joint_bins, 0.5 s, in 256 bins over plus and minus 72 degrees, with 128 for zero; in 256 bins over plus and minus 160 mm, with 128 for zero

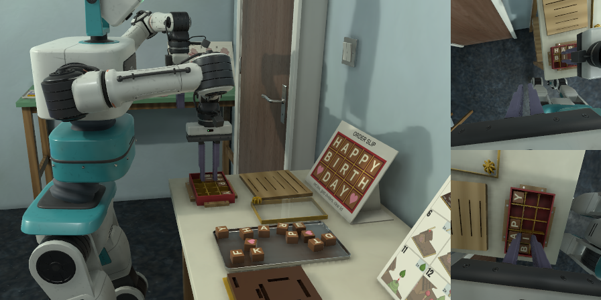R joints 99 -3 -109 95 -82 70 -4, 351 78 37, 0 0 -100, -99 -16 0, 26. L joints 146 70 -118 141 -59 93 76, 260 260 218, 0 0 -100, 16 -99 0, 14. Torso joints 379. Base. Camera 335 -1200 562, 5 94 -33, 100 -5 2

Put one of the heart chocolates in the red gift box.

129 128 129 128 129 129 128 82 128 128 128 128 128 128 128 27 128 128 128 128
